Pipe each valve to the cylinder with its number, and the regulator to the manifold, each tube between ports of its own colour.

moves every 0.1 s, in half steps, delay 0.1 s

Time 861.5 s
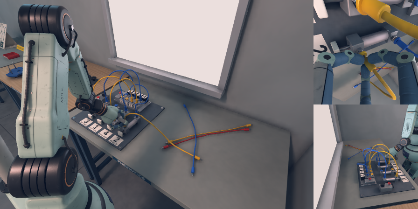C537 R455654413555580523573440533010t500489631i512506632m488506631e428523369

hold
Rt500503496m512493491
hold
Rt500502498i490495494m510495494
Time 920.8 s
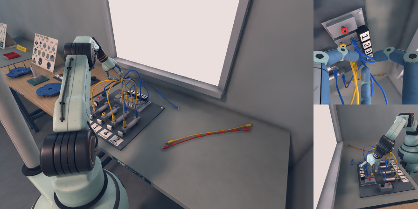C537 R437628496551586508584449517030t500477633i520512633m480511632e423557409

R503470508514470480500
R509470508512470481500
R511470505514470483500
R516472507512468484500
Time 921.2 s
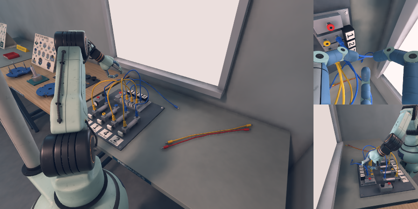C537 R438621499559576528570435529030t500477633i520512633m480511632e423545402

R519470506511466486500
R523470505511466488500
R526472505511466488500
R530472506510464490500
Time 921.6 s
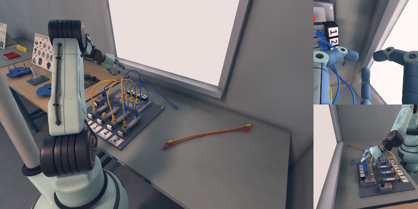C537 R442614501557566549554425538030t500477633i520512633m480511632e426535395

R533472506508464491500
R535472503508464494500
R538472503507464496500
R540472504505464494500
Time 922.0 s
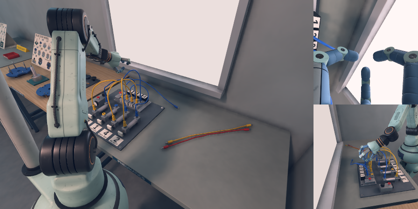C537 R448607503545558568538419545030t500477633i520512633m480511632e434526387

R543474504503464494500
R548476501500462494500
R551476498496462493500
R551480496493464493500
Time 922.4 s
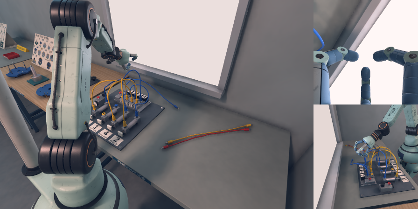C537 R457601504527555579520417551030t500477633i520512633m480511632e443521380

R552484491491466492500
R553490487491464492500
R552492486493464490500
R552496483493464490500
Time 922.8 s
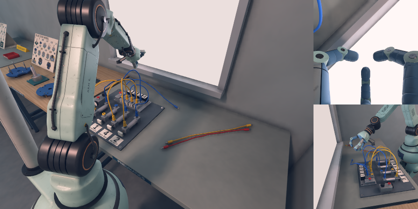C537 R468598502508559580500419559030t500477633i520512633m480511632e451519376

R549502480490464490500
R545506479486468492500
R540510478483470489500
R538512478481470488500
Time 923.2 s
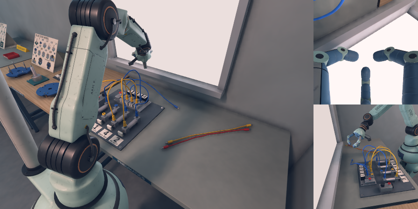C537 R478598497492565576478425562030t500477633i520512633m480511632e458520376

R535512478478472488500
R532514478477474487500
R529512478475476485500
R528514479475478485500
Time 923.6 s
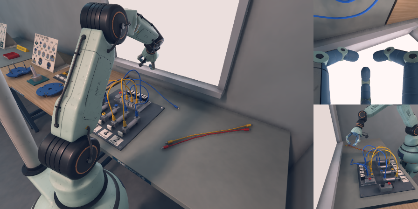C537 R486601492484577561457438566030t500477633i520512633m480511632e463524378

R528514479474478484500
R528514479471480484500
R526514481471482481500
R523514481471484481500
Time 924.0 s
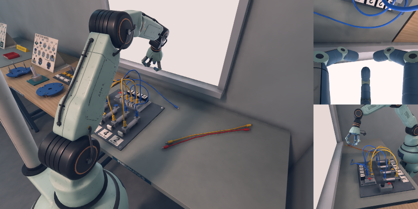C537 R492604486485589542440458568030t500477633i520512633m480511632e466529383

R521514481471486481500
R522514482470490480500
R521512484471490478500
R519512485472492480500
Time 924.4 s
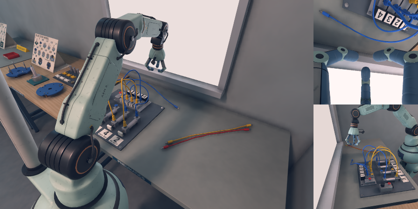C537 R498608481495598520428483567030t500477633i520512633m480511632e467535390

R518512484472496480500
R517512485474498481500
R515512487477498481500
R514512488478498482500
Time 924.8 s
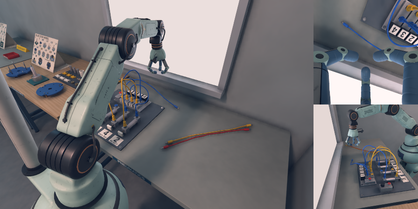C537 R502610477510600500424507565030t500477633i520512633m480511632e466543396

R514510488480500484500
R514510488481502485500
R511510488483502484500
R510508490484502485500
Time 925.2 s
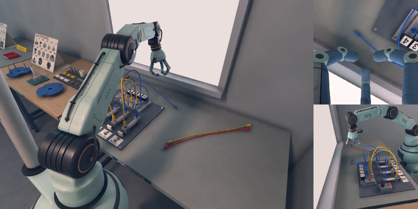C537 R506612474522596485426526562030t500477633i520512633m480511632e465550401

R511508491484504485500
R511508491484504485500
R511508491485504486500
R514510488485506486500
